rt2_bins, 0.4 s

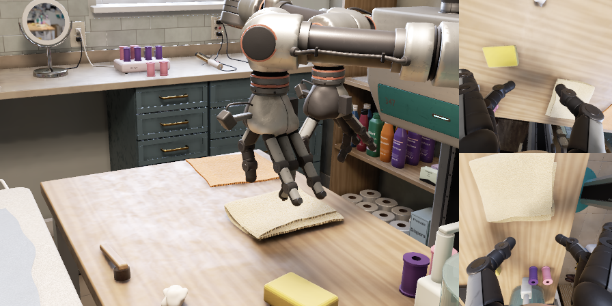R 440 86 147, -3 0 -100, -100 -9 3, 68, tips 0 -44 144, 23 102 129, 0 42 146, -23 102 129. L 629 188 168, 0 1 -100, 12 -99 -1, 68, tips 0 44 145, 23 -100 131, 0 -43 147, -23 -100 131. Base. Camera 1076 928 506, -43 -84 -32, -89 45 1

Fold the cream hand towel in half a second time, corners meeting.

0 117 123 115 121 118 61 173 128 140 127 128 128 128 128 116 128 128 128 128 128 128 128 128 128 128 118 128 128 128 128 128 128 128 128 128 128 128 128 128 128 128
